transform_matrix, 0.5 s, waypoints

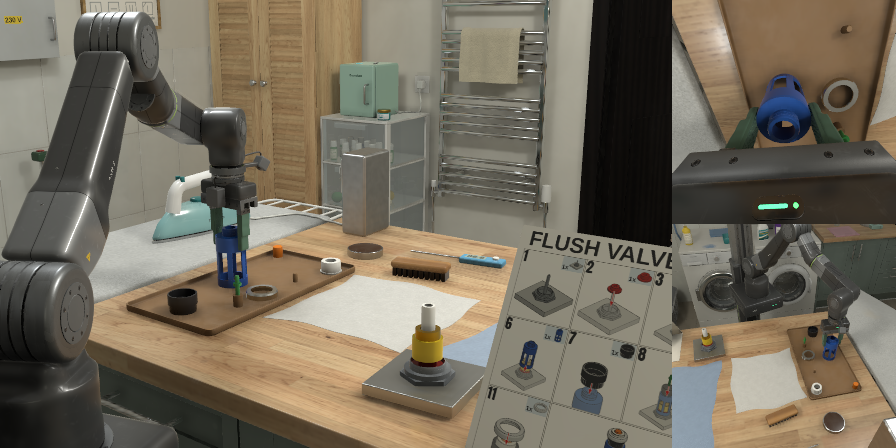R 705 81 953, 0 0 -100, -31 -95 0, 59. Base. Camera -639 -662 1395, 90 35 -26, 36 -93 -1
matrix: 0.952 -0.306 -0.003 0.705 -0.306 -0.952 0.003 0.081 -0.003 -0.002 -1.000 0.953; gripper: 0.059
base: 0.000 0.000 0.000

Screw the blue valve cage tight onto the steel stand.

matrix: 0.947 -0.322 -0.004 0.696 -0.322 -0.947 0.002 0.066 -0.005 -0.001 -1.000 1.011; gripper: 0.055
